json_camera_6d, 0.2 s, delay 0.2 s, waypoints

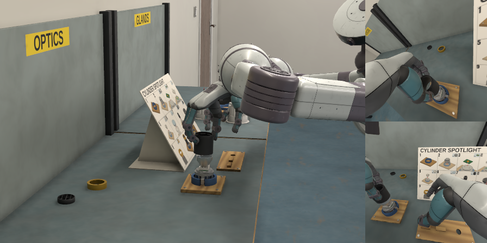R 130 16 1986, -18 93 -32, -95 -8 30, 48, tips 21 11 153, 21 104 155, 8 55 93. L 61 43 1792, -2 98 22, 86 -9 50, 51, tips 21 -19 153, 34 -90 154, 9 -91 154. Base. Camera 600, 1 -97 -22
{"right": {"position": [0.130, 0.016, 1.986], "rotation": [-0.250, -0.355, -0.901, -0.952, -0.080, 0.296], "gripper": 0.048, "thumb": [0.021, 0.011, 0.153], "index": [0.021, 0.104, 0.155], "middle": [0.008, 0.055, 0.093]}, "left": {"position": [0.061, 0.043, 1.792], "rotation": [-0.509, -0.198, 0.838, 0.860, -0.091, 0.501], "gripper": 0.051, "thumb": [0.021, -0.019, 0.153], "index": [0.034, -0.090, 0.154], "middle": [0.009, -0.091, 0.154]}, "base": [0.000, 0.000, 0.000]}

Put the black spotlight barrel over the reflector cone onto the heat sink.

{"right": {"position": [0.129, 0.016, 1.985], "rotation": [-0.250, -0.354, -0.901, -0.952, -0.081, 0.296], "gripper": 0.048, "thumb": [0.021, 0.011, 0.153], "index": [0.021, 0.104, 0.155], "middle": [0.008, 0.055, 0.093]}, "left": {"position": [0.063, 0.045, 1.793], "rotation": [-0.507, -0.196, 0.839, 0.862, -0.098, 0.497], "gripper": 0.036, "thumb": [0.023, -0.038, 0.150], "index": [0.033, -0.080, 0.153], "middle": [0.008, -0.082, 0.152]}, "base": [0.001, -0.001, -0.001]}
